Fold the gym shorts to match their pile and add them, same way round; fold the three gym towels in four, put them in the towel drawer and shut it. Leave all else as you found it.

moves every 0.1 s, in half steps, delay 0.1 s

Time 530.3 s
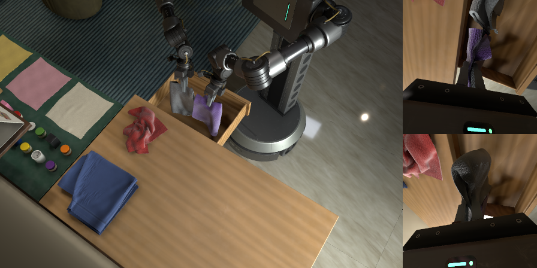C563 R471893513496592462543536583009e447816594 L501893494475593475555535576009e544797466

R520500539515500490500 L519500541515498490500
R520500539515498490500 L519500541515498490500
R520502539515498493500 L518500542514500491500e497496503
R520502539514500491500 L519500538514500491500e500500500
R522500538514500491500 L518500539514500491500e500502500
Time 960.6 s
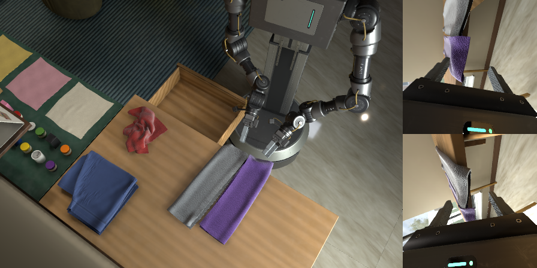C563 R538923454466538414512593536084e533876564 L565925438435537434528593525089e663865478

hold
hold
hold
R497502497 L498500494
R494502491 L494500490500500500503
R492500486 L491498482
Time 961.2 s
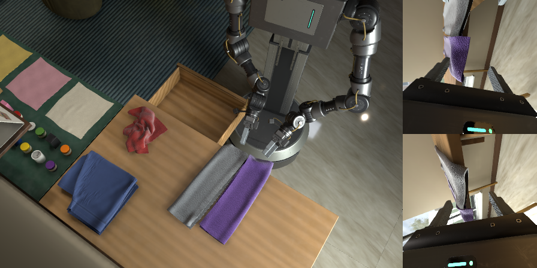C563 R538923453465538414512593536084e533875563 L565925438434537434528593525089e662865478

R491500482500500500503 L489498479
R487500479 L487498473
R486500477 L484498472
R486500476 L482496471
R486500476 L482498473
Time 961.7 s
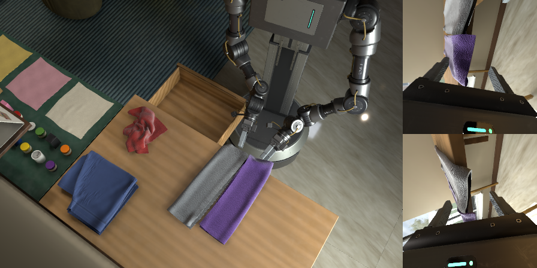C563 R535924448465538414512593536087e532875558 L561924431434537434528593525092e658864475

R482500473 L482496471
R480500472 L480496467
R478498468 L478496468
R482498471500500500496 L479496470500500500495
R486492477 L485492478
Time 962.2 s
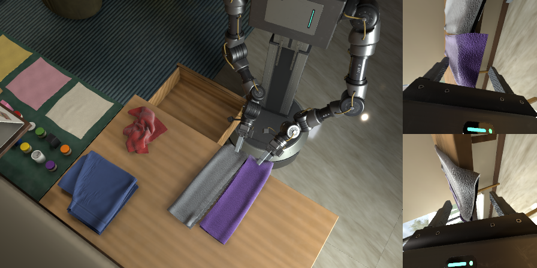C563 R530924440465538414512593536087e530874552 L556923423434537434528593525092e653863472

R494490490502500499487 L495488487502498499482
R497478499 L502478499
R502470506504500498486 L504468505503500497485
R504470509504500498500 L507468506
R503476507505500496493 L504472505503500497490
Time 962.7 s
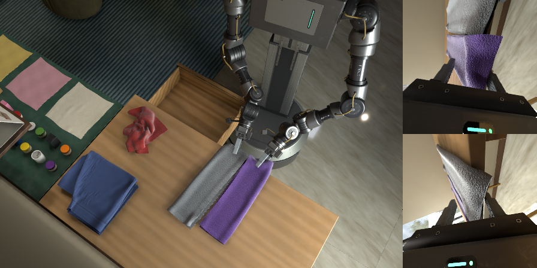C563 R529918439466540415513592538057e528874553 L555917422435539435529592527059e656861469

R502482506 L504480505506500498500
R502486504504500498500 L504486505
R500492504502500499500 L503494503502500499500e506492489
L501498502e501494491
Le500498496
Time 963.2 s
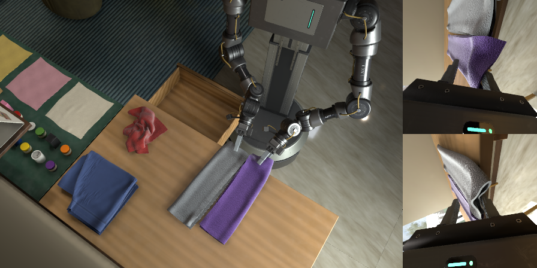C563 R529915440466543416514590540050e527874555 L556914423436542436530591529050e659859466

hold
hold
hold
R501504502500500500492 L501502502500500500492
R502508504500500500484 L503506503500500500484
R502510504 L504508505
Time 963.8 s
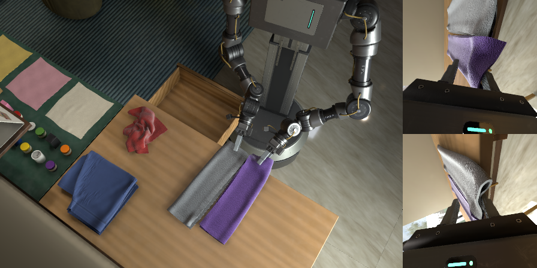C563 R529916441466543416514590540050e527874555 L556915423436542436531591529040e659859467

R502508504500500500476 L507508506500500500486
R502508504 L505508507
R502508504500500500492 L504508505500500500490
R502508504 L503508503500500500490
R502508504500500500494 L503508503500500500495
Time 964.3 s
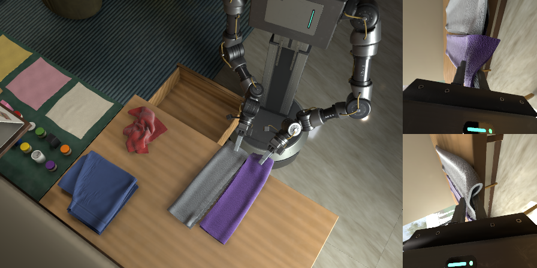C563 R530918441466543416514591540018e528874555 L557917424436542436530591529017e659860468

R502508504 L503508503
R502506504500500500497 L502506504500500500497
R502504504 L501506502
R501504502 L501504502
hold
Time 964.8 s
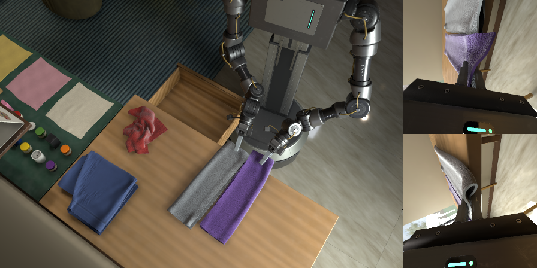C563 R530919442466543416514591540008e528875556 L558918424436542436530591529010e659860469

hold
hold
R500500500500500500495 L502500499500500500495
L500500500500500500495
L500500500500500500495
hold
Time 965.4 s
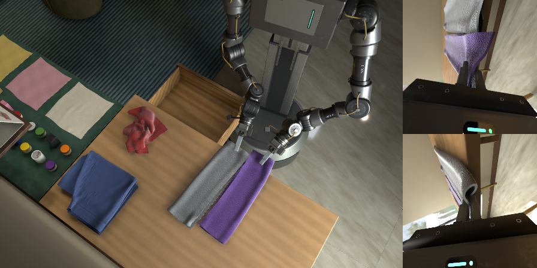C563 R530920442466542416514591540005e528875555 L558919425436542436530591529008e659860469

hold
hold
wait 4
R498494501504500498500 L499492498503500497500
R497484499507500495500e484498498 L498486496507500495500
R497476497512500493500 L496478495512500493500
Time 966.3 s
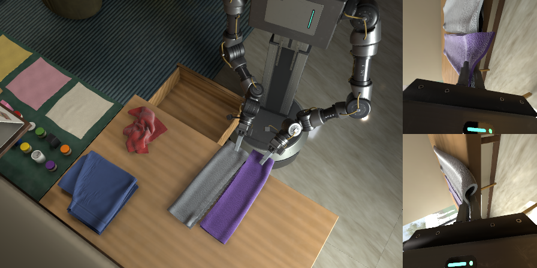C563 R530918442467545417516589542005e527874555 L558917424437545437532589531007e660859467

R496470495515500489500 L495474493515500489500
R495468493521500487500 L494468491519500488500
R495466493523500486500 L495466493523500486500
R497468493524500484500 L495468493524500484500
R497470493524500484500 L496470495526500483500
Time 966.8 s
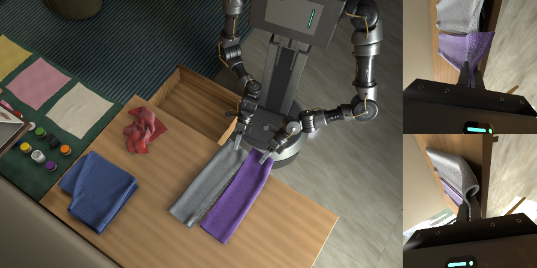C563 R529910441473562426525578557005e523874552 L556909422443562446541579546007e662853459

R498470494524500484500 L496470495526500483500
R496470495526500483500 L498470494526502483500
R496470495526500483500 L498472496526502483500
R498472494526500485500 L497472497526500483500
R498474496524500486500 L497476497526500483500
